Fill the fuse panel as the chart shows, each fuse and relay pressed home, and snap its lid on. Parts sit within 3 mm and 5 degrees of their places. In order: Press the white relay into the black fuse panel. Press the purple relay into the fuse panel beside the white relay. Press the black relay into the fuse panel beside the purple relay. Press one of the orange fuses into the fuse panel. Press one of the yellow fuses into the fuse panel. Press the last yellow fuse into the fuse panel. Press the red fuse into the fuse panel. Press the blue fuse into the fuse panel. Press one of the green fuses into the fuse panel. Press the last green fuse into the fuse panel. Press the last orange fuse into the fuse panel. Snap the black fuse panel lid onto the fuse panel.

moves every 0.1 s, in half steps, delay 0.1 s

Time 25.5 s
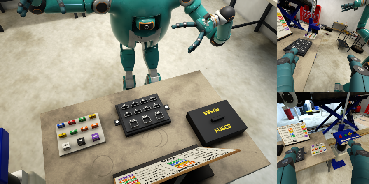C552 R413599422507545411400502494126t500425646i512574647m488574647e371634495 L551644449412530463456480588126t500575645i512426647m488426647e622690507

hold
B501499500
B503496502
B505491504
B508486505
B510482506
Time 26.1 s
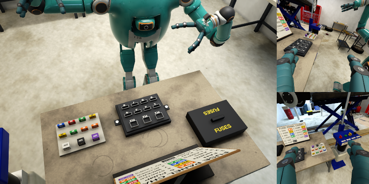C552 R412599419507545411400502493126t500425646i512574647m488574647e368634491 L550644447412530462455480587126t500575645i512426647m488426647e619690505

B513478508
B515475510
B517472511
B518470512
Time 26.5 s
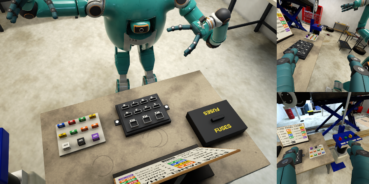C552 R407599411509545411400502491126t500425646i512574647m488574647e362634483 L545644441413530460453480586126t500575645i512426647m488426647e613690502

B520468513
B521465514
B521464514
B522464514
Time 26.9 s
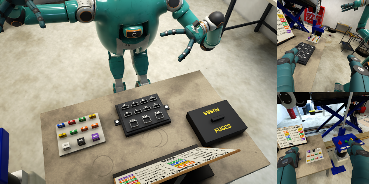C552 R399599394513545412401502486126t500425646i512574647m488574647e350634461 L535644430415530456450480584126t500575645i512426647m488426647e600690493

B522463514
B522463514
B521465514
B520467513
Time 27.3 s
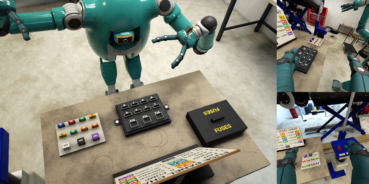C552 R391599376517545412402502482126t500425646i512574647m488574647e340634442 L526644419417530453446480582126t500575645i512426647m488426647e588690485

B519468513
B518470512
B516474510
B514477508
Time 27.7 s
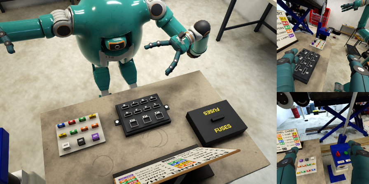C552 R386599361521545413402502478126t500425646i512574647m488574647e332634426 L519644409419530449443480580126t500575645i512426647m488426647e579690477

B512480507
B509484506
B506489505
B504493503
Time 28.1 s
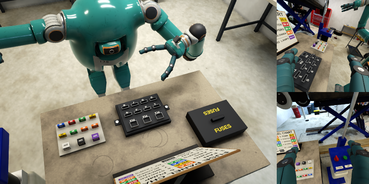C552 R382599352522545413403502476126t500425646i512574647m488574647e328634417 L514644403420530448441480578126t500575645i512426647m488426647e573690473

hold
hold
hold
hold
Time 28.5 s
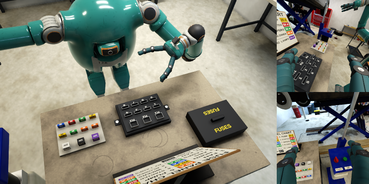C552 R382599352523545413403502476126t500425646i512574647m488574647e328634416 L514644403420530448441480578126t500575645i512426647m488426647e573690473

hold
hold
hold
hold
R508512499500492502500t500508500i500492500m500492500 L516506502499502492500t500492500i500509500m500509500
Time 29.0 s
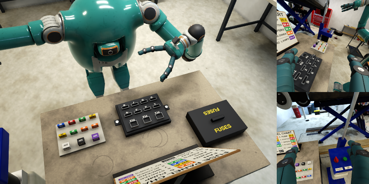C552 R382599352523545413403502476126t500425646i512574647m488574647e328634416 L514644403420530448441480578126t500575645i512426647m488426647e573690473

R518528496500484502500t500512500i500488500m500488500 L535512504500504484500t500488500i500512500m500512500
R529542494501474504500t500511500i500489500m500489500 L555520505499504474500t500489500i500511500m500511500
R537552493499466506500t500509499i500490499m500490499 L567524505498506468500t500491500i500511500m500511500
R539558493499464506500t500507500i500489500m500489500 L573528505498506466500t500493500i500511500m500511500
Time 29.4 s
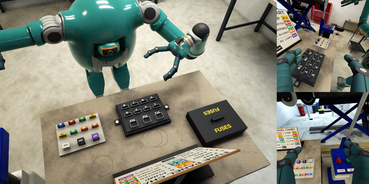C552 R387606351534546418408500462108t500437646i512562647m488562647e327641416 L523648403424541449441490580108t500563646i512438647m488438647e578685476

R539558493501464506500t500506500i500489500m500489500 L573528505497506464500t500494500i500511500m500511500
R541558493501464506500t500506500i500488500m500488500 L573526507497506464500t500494500i500511500m500511500
R541558493501464506500t500507500i500489500m500489500 L573526507499506464500t500494500i500511500m500511500
R541558493501464506500t500507500i500489500m500489500 L571528507499506464500t500493500i500511500m500511500e526458531
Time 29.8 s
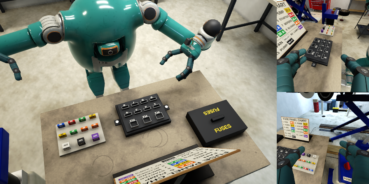C552 R396617350551547428420496440089t500444646i512550647m488550647e327649417 L538653404434556451443505582090t500557646i512450647m488450647e582680479

R541558491499462506500t500508500i500488500m500488500 L571528507497508464500t500492500i500511500m500511500e527456537
R539558491499464506500t500508500i500488500m500488500 L571528507498506466500t500491500i500512500m500512500e523460535
R539558491501464506500t500509500i500488500m500488500 L565526506498506468500t500491500i500512500m500512500e521456540
R541556493501464506500t500509500i500488500m500488500 L551518504499504474500t500491500i500512500m500512500e516464532
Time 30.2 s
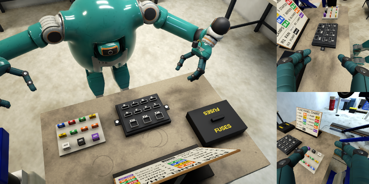C552 R406632348568550447442492419064t500454646i512535647m488535647e329656415 L556661406450573453452522585065t500546646i512464647m488464647e588669489

R543558490499464506500t500509500i500495500m500495500 L534512502500502482500t500491500i500506500m500506500
R541560489499464508500t500512500i500494500m500494500 L516508502t500489500i500506500m500506500
R539556487499464508500t500512500 Lt500488500
R532548486500468512500t500508500i500499500m500499500 Li500501500m500501500
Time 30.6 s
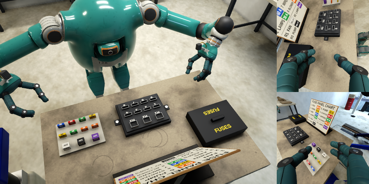C552 R416645346578554468468490406043t500466646i512526647m488526647e332658410 L563663407458578454456527586044t500535646i512473647m488473647e589667491

R526540486500474518500t500509498i500491498m500491498 Lt500490498i500509498m500509498
R521530487499480526500t500504500i500499500m500499500 Lt500496500i500501500m500501500
R517524490498484533500t500508498i500494499m500494499 Lt500491497i500506498m500506498
R515520490498486534500t500500501i500503501m500503501 Lt500500501i500497500m500497500
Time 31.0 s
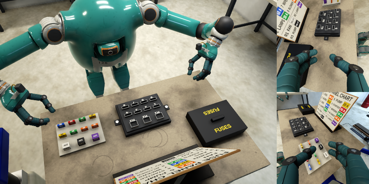C552 R421654344573566482488486402030t500475645i512521646m488521646e336649403 L562663407458578454456527586030t500525645i512478646m488478646e589667491

R513518488498486534500t500499500 Lt500501500
R512518486498486534500 Li500497501m500497501
R513520488498486533500t500499500
R515522488498486534500i500501500m500501500
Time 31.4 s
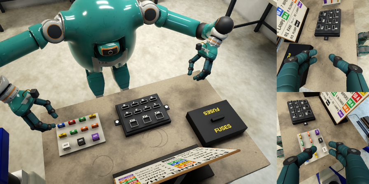C552 R424658341555583488503484401032t500475645i512523647m488523647e344642393 L562663407458578454456527586032t500525645i512476646m488476646e589667491

R515522488498486534500
R513520488498486533500
R513522488498486534500
R513522490498486534500
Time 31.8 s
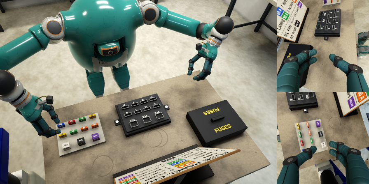C552 R426663339533594493518486403032t500475645i512524647m488524647e356641384 L562663407458578454456527586032t500525645i512476647m488476647e589667491

R511522491498486533500e545480472
R509524491498486533500e538472479
R509526493498488531500e536474481
R509540493499492520500e521484489
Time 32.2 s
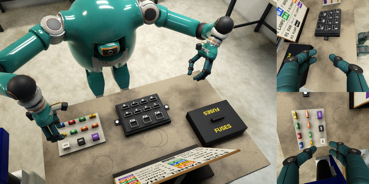C552 R427669337509599494531492405032t500475645i512524647m488524647e365637378 L562663407458578453456527586032t500525645i512476647m488476647e589667491

R509552491499496508500e506498497
R503554494
R501548496
R502528500
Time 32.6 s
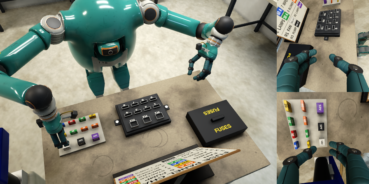C552 R429678335502600494535493406032t500475645i512524647m488524647e366637378 L562663407458578453456528586032t500525645i512476647m488476647e589667491

hold
R500500500
hold
hold
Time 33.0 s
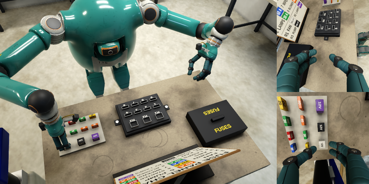C552 R429682335502600494535493406032t500475645i512524647m488524647e366639378 L562663407458578453456527586032t500525645i512476647m488476647e589667491

hold
R496514499
R492530499
R492534499500502500500
R494532497t500504500i500495499m500495499
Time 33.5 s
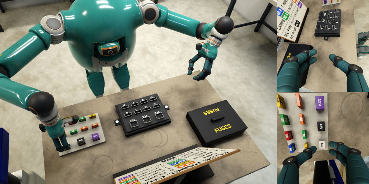C552 R428686335502600494534493406032t500475645i512524647m488524647e364641379 L562663407458578453456527586032t500525645i512476647m488476647e589667491

R498528498i500494499m500494499
R500526500t500505500i500494500m500494500
R500514500t500504500i500496500m500496500
Rt500504500i500496500m500496500
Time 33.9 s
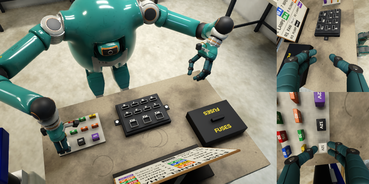C552 R427691335502600494534493406024t500479645i512519646m488519646e364642379 L562663407458578453456527586032t500525645i512476647m488476647e589667491

R500500500t500504500i500495500m500495500
Rt500501500i500499500m500499500
Rt500514494i500490496m500490496
R500496500t500527486i500479491m500479491
R500476500t500536478i500472486m500472486
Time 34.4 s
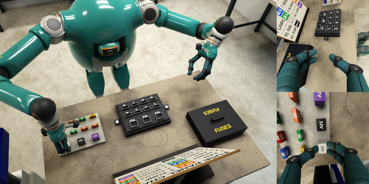C552 R427692335502600493534493406018t500481645i512517647m488517647e364643379 L562663407458578453456527586032t500525645i512476647m488476647e589667491

R504450501t500534479
R521434509i500472486m500472486
R545434518
R572460527t500533480
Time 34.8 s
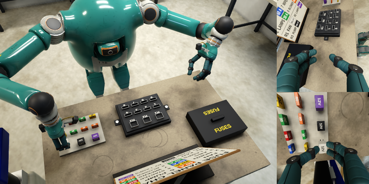C552 R430681336503600493534493406015t500484644i512516646m488516646e368638377 L562663407458578453456527586032t500525645i512476647m488476647e589667491

R591488533
R599500536e571494475
R599500536e572484479
R597498536e576490482
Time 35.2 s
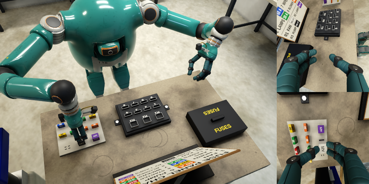C552 R450678343502600493534493406015t500484644i512516646m488516646e383637371 L562663406458578454456527586032t500525645i512476647m488476647e589667491

R598498538500498498500
R597500536
R597500536
R597500536
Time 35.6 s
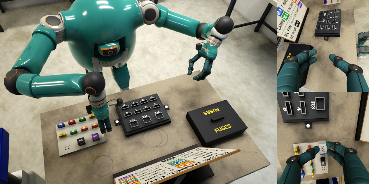C552 R472677351502600493534493406015t500484644i512516646m488516646e402636369 L562663407458578454456527586032t500525645i512476647m488476647e589667491

R598500538
R597500536
R597500536
R598500538
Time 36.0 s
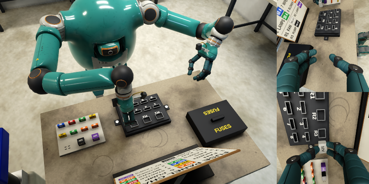C552 R494677359502600493534493406015t500484644i512516646m488516646e423635372 L562663407458578454456527586032t500525645i512476647m488476647e589667491

R597500536
R597500536
R593502534500498500500
R570512525
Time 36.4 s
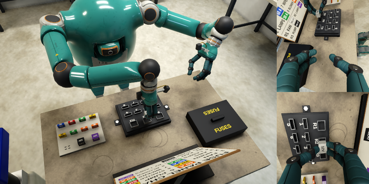C552 R515678367502600493535493406015t500484644i512516646m488516646e444633381 L562663407458578454456527586032t500525645i512476647m488476647e589667491

R542520517
R519516508 L500500498
Rt500533481i500471485m500471485
hold
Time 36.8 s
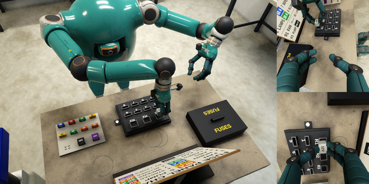C552 R523681370502600493535493407015t500484644i512516646m488516646e449634384 L563663406458578454456527586032t500525645i512476647m488476647e589667491

hold
hold
R499508496496500497500
R499514496493502495500
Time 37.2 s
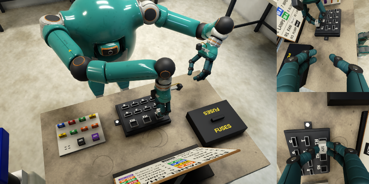C552 R524681370504600492535491407015t500484644i512516646m488516646e448634383 L563663406458578453456527586032t500525645i512476647m488476647e589667491

R500518498
R502518500
R502518500
R500518500
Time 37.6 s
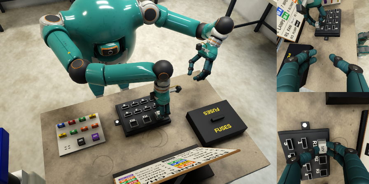C552 R524685369505599490534489407015t500484644i512516646m488516646e447636383 L563663406458578453456527586032t500525645i512476647m488476647e589667491

R498520500
R500526500
R500528498
R500532498
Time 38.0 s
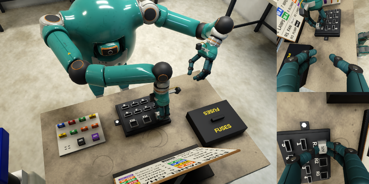C552 R524687370505599490534489407015t500484644i512516646m488516646e447637383 L562663407458578453456528586032t500525645i512476647m488476647e589667491

R500532498t500533479i500472486m500472486
R500524498
R500514498
R500504498
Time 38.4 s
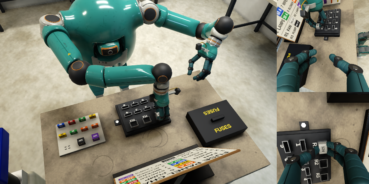C552 R524688369505599490534489407015t500484643i512516646m488516646e447638383 L562663407458578453456527586032t500525645i512476647m488476647e589667491

R500498498
R500492498
hold
hold
Rt500526487i500478491m500478491
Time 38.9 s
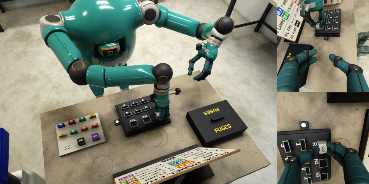C552 R524688369504599490534489407015t500484643i512516646m488516646e447638383 L563663406458578453456527586032t500525645i512476647m488476647e589667491

R500496500t500509497i500492498m500492498
Rt500499500i500501500m500501500
Rt500498500i500502500m500502500
Rt500498499i500503499m500503499
R500496500t500499499
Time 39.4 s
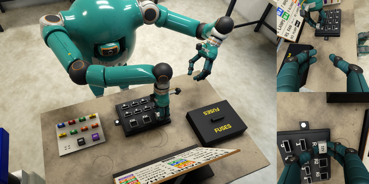C552 R524687369505599490534489407021t500481644i512518647m488518647e447637383 L563663406458578453456528586032t500525645i512476647m488476647e589667491

hold
R498496498t500498500i500502500m500502500
R487482496t500499500
R473466491i500503500m500503500
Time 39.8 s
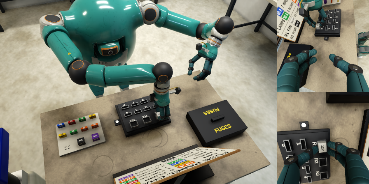C552 R523686369505599490534489407024t500479644i512520646m488520646e446636382 L563663406458578453456527586032t500525645i512476647m488476647e589667491

R445474481t500498501
R418490470t500497502i500503501m500503501
R405500464502500502500e412516461
R403500464t500498501
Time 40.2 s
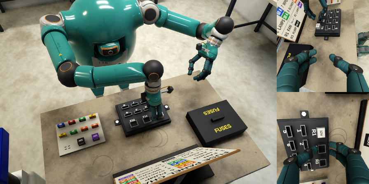C552 R509681364505599490534489407029t500477645i512523646m488523646e431636374 L563663406458578453456527586032t500525645i512476647m488476647e589667491

R405500466502500502500t500499500
R405500466t500499500
R405500464
R405502466502500502500
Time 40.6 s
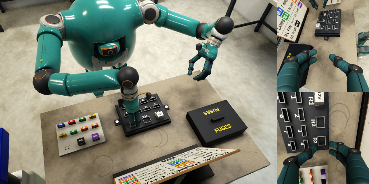C552 R488681357504600491534490407032t500475645i512524647m488524647e410638370 L563663406458578453456527586032t500525645i512476647m488476647e589667491

R405500466
R407500466502502502500
R407502466
R411506467
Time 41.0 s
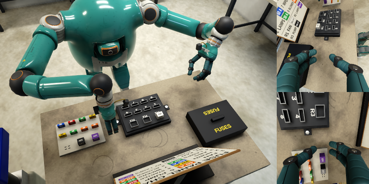C552 R467681349504600493533492406032t500475645i512524647m488524647e391638370 L563663406458578453456527586032t500525645i512476647m488476647e589667491

R439518478500500502500
R468530488
R489524495
R498508498
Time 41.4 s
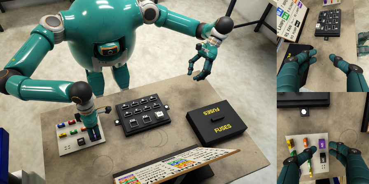C552 R455686345503600493533492406032t500475645i512524647m488524647e384640371 L563663406458578453456527586032t500525645i512476647m488476647e589667491

hold
hold
hold
R500510500
R502522500t500504500i500495500m500495500
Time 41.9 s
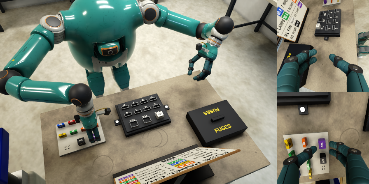C552 R455686345503600493533492406032t500475645i512524647m488524647e383640371 L563663406458578453456527586032t500525645i512476647m488476647e589667491

R502528502502500500500t500505500i500494500
R500524502m500495500
R500514500t500505500i500494500m500495500
R500506500t500505500i500494500m500495500
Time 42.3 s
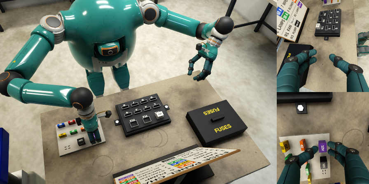C552 R455692345503600494533493406022t500480645i512519647m488519647e383642371 L563663406458578453456527586032t500525645i512476647m488476647e589667491

Rt500502500i500494500m500495500
Rt500507498i500494498m500494498
Rt500521490i500484493m500484493
R500498500t500533480i500474486m500474487
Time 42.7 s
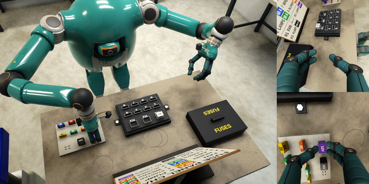C552 R455692345503600494533493406018t500481646i512516647m488517647e383642371 L563663406458578453456527586032t500525645i512476647m488476647e589667491

R500474500t500536478i500472485m500472486
R504448501t500536478i500471485m500472486
R525438509t500535479
R551440518
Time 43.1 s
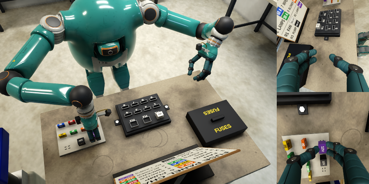C552 R456685345503600494533493406015t500483645i512515646m488516646e386638371 L562663406458578453456527586032t500525645i512476647m488476647e589667491

R576462528
R593488532
R599500536498500500500
R599500536
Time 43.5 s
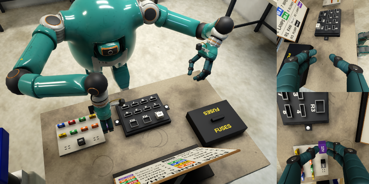C552 R474678351502600494533493406015t500483645i512515646m488516646e404636369 L563663406458578454456527586032t500525645i512476647m488476647e589667491

R599500536
R599500536
R599500536
R593502534
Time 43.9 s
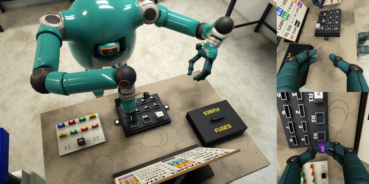C552 R496678359502600493533493406015t500483645i512515646m488516646e425635372 L563663406458578454456527586032t500525645i512476647m488476647e589667491

R570510525
R542520515
R519516506
R506506501
